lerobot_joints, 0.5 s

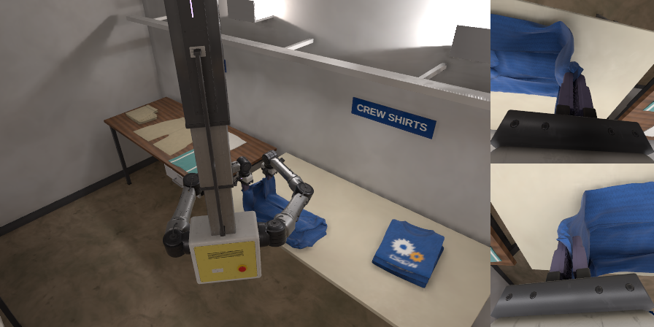R joints 80 36 -66 72 72 -93 -98, 678 -284 175, 21 4 -98, -76 -62 -19, 6. L joints 100 -6 -96 62 102 -88 16, 558 -126 197, 1 0 -100, 78 63 1, 4. Torso joints 252. Base. Camera -1174 -83 1529, 83 -3 -55, -7 -100 -7
{"right_j1.pos": 80.2, "right_j2.pos": 36.2, "right_j3.pos": -65.7, "right_j4.pos": 71.6, "right_j5.pos": 71.9, "right_j6.pos": -93.3, "right_j7.pos": -97.7, "right_grip.pos": 7, "left_j1.pos": 100.0, "left_j2.pos": -6.2, "left_j3.pos": -95.9, "left_j4.pos": 62.1, "left_j5.pos": 101.5, "left_j6.pos": -88.3, "left_j7.pos": 16.4, "left_grip.pos": 4, "t1.pos": 252.3, "forward.pos": 0.0, "left.pos": 0.0, "turn_left.pos": 0.0}

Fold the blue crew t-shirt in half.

{"right_j1.pos": 78.9, "right_j2.pos": 46.8, "right_j3.pos": -62.3, "right_j4.pos": 83.5, "right_j5.pos": 78.3, "right_j6.pos": -98.1, "right_j7.pos": -96.1, "right_grip.pos": 5, "left_j1.pos": 103.4, "left_j2.pos": -11.2, "left_j3.pos": -93.8, "left_j4.pos": 67.0, "left_j5.pos": 102.3, "left_j6.pos": -90.5, "left_j7.pos": 26.5, "left_grip.pos": 0, "t1.pos": 253.3, "forward.pos": 0.0, "left.pos": 0.0, "turn_left.pos": 0.0}
